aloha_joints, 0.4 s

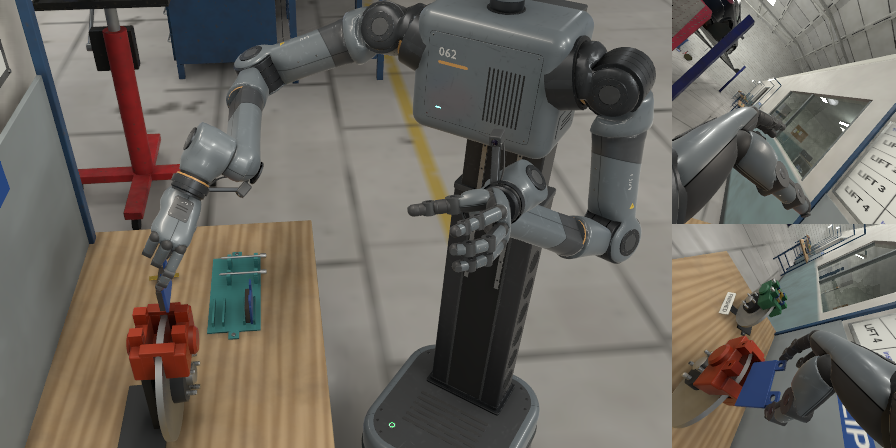R joints 26 65 -35 108 32 -52 8, 649 -328 354, 31 -39 -87, 84 54 6, 43, tips 16 6 124, 27 86 125, 6 45 64, -14 42 56. L joints -1 14 -23 129 -47 -37 128, 559 136 586, 82 -58 3, -55 -79 -27, 96, tips 17 13 122, 29 -106 123, 6 -107 125, -18 -107 121. Torso joints 813. Camera 1218 428 1121, -66 -45 -60, -56 83 0
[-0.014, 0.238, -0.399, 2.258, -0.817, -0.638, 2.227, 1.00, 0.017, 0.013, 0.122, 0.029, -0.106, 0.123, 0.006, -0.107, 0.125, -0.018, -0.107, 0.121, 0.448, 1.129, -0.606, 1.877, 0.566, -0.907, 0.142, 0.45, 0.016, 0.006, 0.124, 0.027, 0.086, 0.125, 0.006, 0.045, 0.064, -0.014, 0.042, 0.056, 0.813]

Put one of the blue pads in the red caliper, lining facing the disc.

[-0.017, 0.239, -0.401, 2.262, -0.819, -0.637, 2.228, 1.00, 0.017, 0.013, 0.122, 0.029, -0.106, 0.124, 0.006, -0.107, 0.125, -0.018, -0.107, 0.121, 0.572, 1.016, -0.667, 1.740, 0.553, -0.920, 0.111, 0.30, 0.018, 0.022, 0.124, 0.026, 0.072, 0.124, 0.006, 0.045, 0.064, -0.014, 0.043, 0.056, 0.813]
